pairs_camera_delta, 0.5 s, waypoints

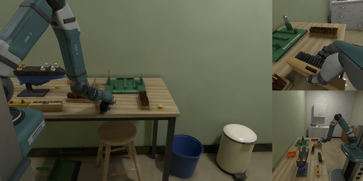R -175 56 1049, -21 36 91, 98 10 18, 53, tips 15 14 124, 21 81 125, 4 81 125. Base. Camera 522, 2 -91 -40

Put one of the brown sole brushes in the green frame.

position x=-1 y=+9 z=+5 rotation rx=-0.1 ry=+0.2 rz=+0.1 grip=-14 thumb thumb_x=+0 thumb_y=+1 thumb_z=+0 index index_x=+0 index_y=-1 index_z=+0 middle middle_x=+0 middle_y=+0 middle_z=+0 | base forward=+0 left=+0 turn_left=-0.1
